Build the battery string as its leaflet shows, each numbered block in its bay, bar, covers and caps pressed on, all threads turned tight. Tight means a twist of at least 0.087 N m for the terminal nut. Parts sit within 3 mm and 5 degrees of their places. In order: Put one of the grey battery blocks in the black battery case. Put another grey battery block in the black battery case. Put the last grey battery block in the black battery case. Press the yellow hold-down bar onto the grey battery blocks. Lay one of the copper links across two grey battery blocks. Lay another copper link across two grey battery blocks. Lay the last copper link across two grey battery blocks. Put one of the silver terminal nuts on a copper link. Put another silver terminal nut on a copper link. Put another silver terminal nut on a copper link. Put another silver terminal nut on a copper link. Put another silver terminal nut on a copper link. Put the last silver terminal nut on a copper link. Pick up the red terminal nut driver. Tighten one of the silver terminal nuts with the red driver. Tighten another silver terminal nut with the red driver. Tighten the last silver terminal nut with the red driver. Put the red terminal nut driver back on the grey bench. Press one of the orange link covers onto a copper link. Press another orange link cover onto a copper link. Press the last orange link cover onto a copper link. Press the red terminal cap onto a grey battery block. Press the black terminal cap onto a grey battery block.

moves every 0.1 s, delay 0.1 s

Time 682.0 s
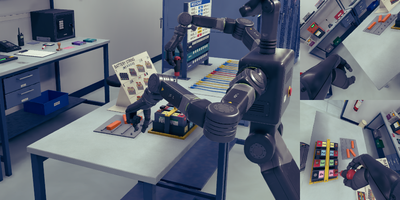C518 R536618772523596513415527454029t516524625i522569627m502567627r490541566l478539560e620577780 L491644609500600500581500441006t516468624i516438626m506457574r490460566l478461559e552606529

Ri500494500m501493499
Rt501517496i500494500
hold
hold
R501501501500497499500
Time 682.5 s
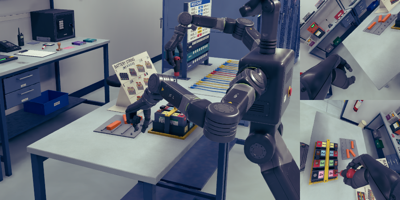C518 R536617771523597513415526454027t517527626i523570628m502568629r490541566l478539560e620577780 L491644609500600500581500441006t516468624i516438626m506457574r490460566l478461559e552606529

R501500501500495499500e498496498
R501497501500496499500
R502494501
R502493500
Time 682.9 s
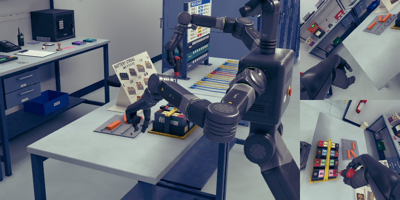C518 R536617772523596514418527450027t517527626i523571628m502568629r490541566l478539560e619576779 L491644609500600500581500441006t516468624i516438626m506457574r490460566l478461559e552606529

R501493500
R501495500
R501496500
hold
